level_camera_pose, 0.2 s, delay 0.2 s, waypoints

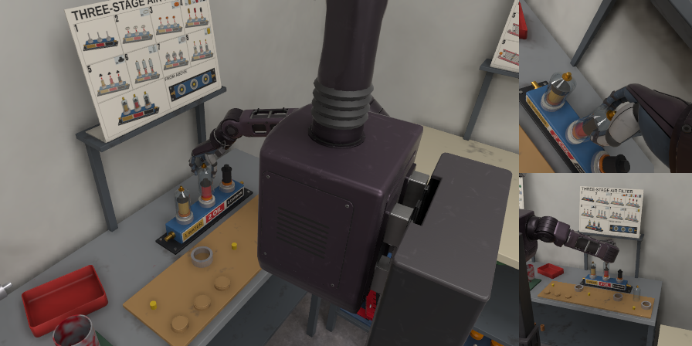R -149 684 965, 0 100 0, -93 0 37, 38, tips 12 12 105, 20 63 105, 6 63 105, -8 35 47, -18 36 43. Base. Camera 852, 1 58 82, 100 -2 0
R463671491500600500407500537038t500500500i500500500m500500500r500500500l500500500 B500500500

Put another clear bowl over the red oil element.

R463677491500600499407500537024t502514498i499492499m500493498r500499501 B501501500
